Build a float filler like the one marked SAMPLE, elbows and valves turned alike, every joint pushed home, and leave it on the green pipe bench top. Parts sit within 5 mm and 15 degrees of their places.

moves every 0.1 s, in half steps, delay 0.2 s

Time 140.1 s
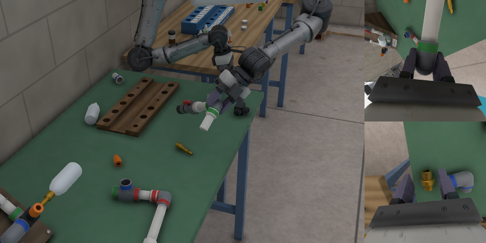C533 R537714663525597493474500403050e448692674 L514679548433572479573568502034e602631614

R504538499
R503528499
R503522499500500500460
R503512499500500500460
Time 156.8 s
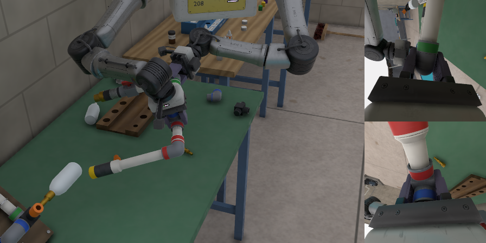C533 R486675525532592523405531506035e418643573 L482664563449538423531592525034e586653584

R498496514499498504500
L501498498
hold
R497498497496500507500
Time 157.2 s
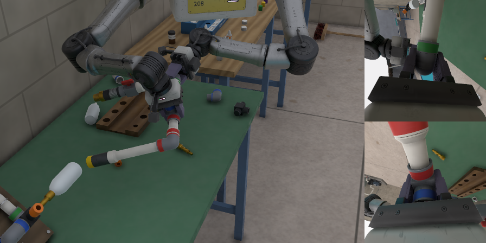C533 R485674531532592524405531510035e413643577 L482664563449537423530592524034e585654585

hold
R499496497496500507500
hold
R498498499
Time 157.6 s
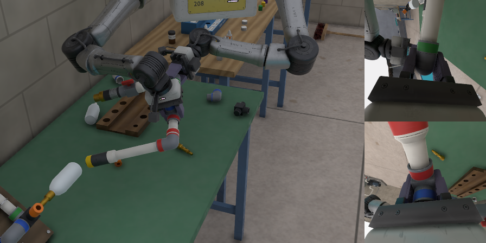C533 R485674531531592523405530510035e413643577 L482664563449537423530592524034e585653585

R498498506498500508500
R496496511
R497494516
R498492520
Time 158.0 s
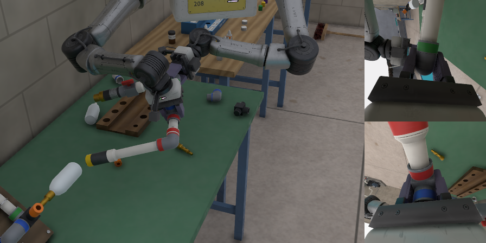C533 R485674532530593523405528510035e413643577 L482664563449537423530592524034e585653584

R499490523
R498490520
R498494512
hold
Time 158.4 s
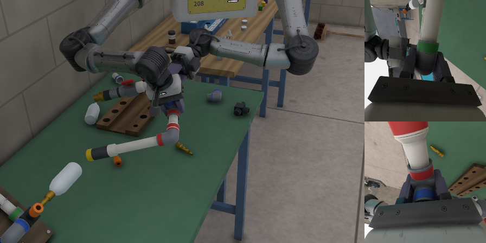C533 R485673536530593523405528510035e411643578 L482664563449537423530592524034e585653585

hold
hold
R499496504 L500500494
R499494510 L500502487
R498492514 L499502483
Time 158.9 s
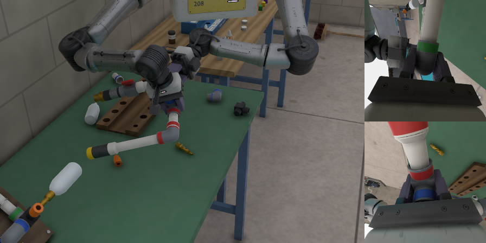C533 R485673537530593523405528510035e410643579 L482664563449537423530592524034e585653585

R500492519 L500504475
R501492523 L499506468
R504492526 L501508463
R504492526 L502510459
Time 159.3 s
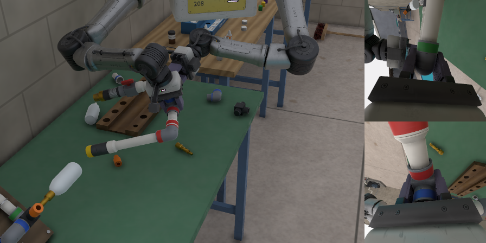C533 R484672538530593522405528510035e409642580 L481664563448537423530592524034e586654585

hold
hold
R504498514 L504508466
R503500505 L504504474500492500500
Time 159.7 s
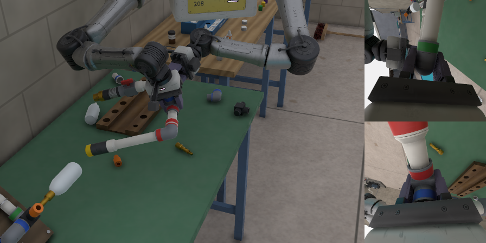C533 R484672539530593521405528510035e408642580 L481663564446536424530593523034e586654585

R501502496 L503502484
R499502491 L504498495
R497500491 L503498499
L502496501
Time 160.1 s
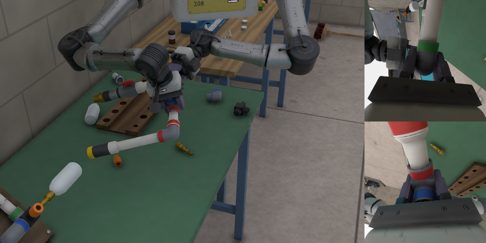C533 R485672538530593523405529509035e409643579 L481664563447537424530592524034e586654585

hold
hold
L501496504498496499519
hold
hold
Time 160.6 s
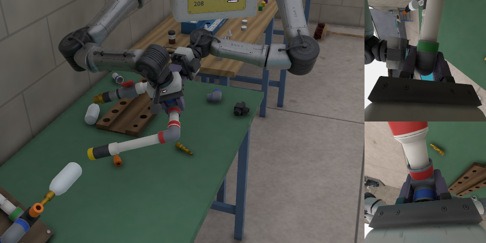C533 R485672538530593523405529508035e410643579 L481664562447537424530592524034e586654585

hold
hold
hold
hold
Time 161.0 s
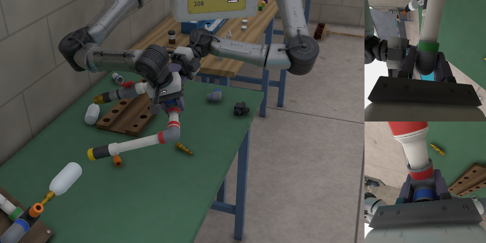C533 R485673537531592523405529509035e410643579 L481663563448537423530592524042e586654585

hold
L502498501
L506496508
L513490519
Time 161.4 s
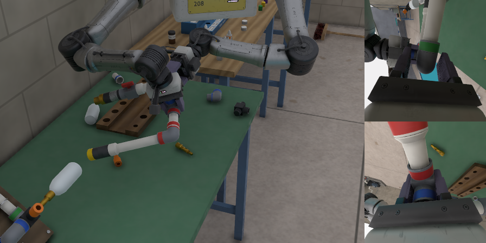C533 R485673537531592522405529509035e410643579 L482663563449537423530592524053e585654585

L520486529
L525482535
L528482538
R491502495499506510500 L523484534
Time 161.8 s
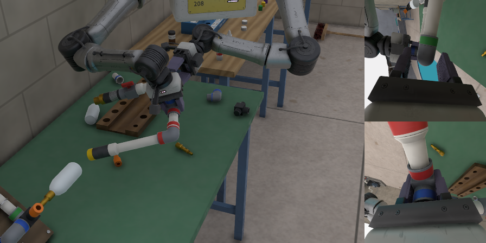C533 R485673537531592522405529509035e410643579 L485661568449537423530592524053e587654585

R481514488500516513500 L515488526
R462530480501532517500 L508492513
R443546467499548523500
R432558462500560525500
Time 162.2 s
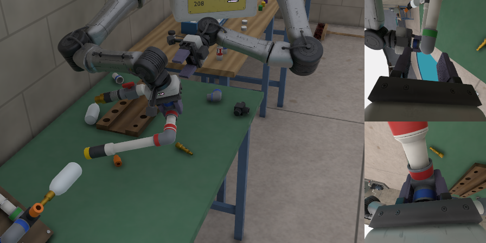C533 R483675536530593520405527517035e409643580 L489658574449537422530592524053e589655586

R428562461500564527500
R427562460500564525500
R429560459502562526500
R427562460504562526500e502506501
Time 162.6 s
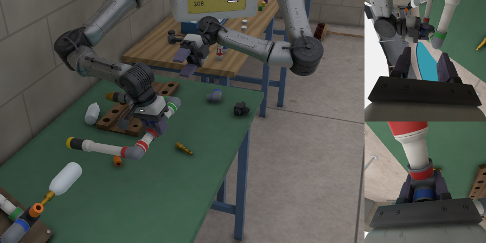C533 R470688528524597508418516555035e405645585 L489658574449537422530592524053e590655586

R428560461504562526500e508506496 Le499492496
R428562463504562526500e512510495
R430560463505562525500e519514491
R438562470506552521500e525516487 L500500500
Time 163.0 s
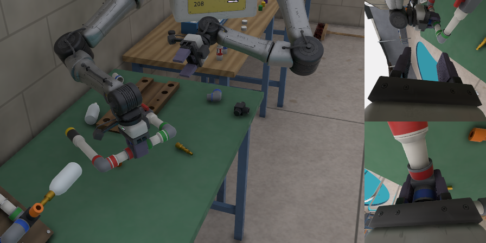C533 R455701520512599499450507586035e404647587 L489658574449537422530592524053e590655586

R453562477505540516500e529518486
R471560487507524513500e531520487
R489558496e531520489
R499548502e528518490
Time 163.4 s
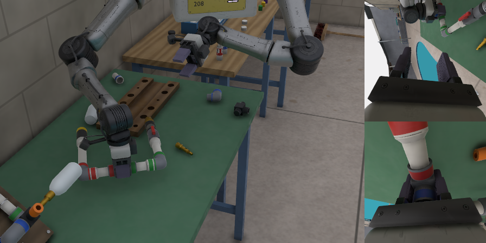C533 R444715514500600496483504598035e407650587 L489658574449537422530592524053e590654585

R501532503e522512490
R500518500e518508489
R498510499e513504492
R500504500e508502494
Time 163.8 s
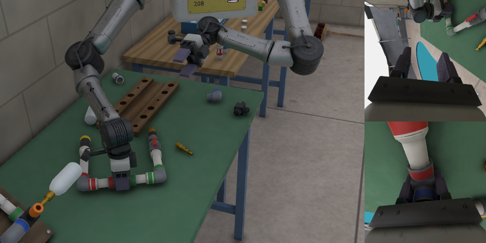C533 R443725514499600498485502599035e411655586 L489658575449537422530592524053e590654585

Re503500497
R498498499
R498498499
hold
R498502499503500499519
hold
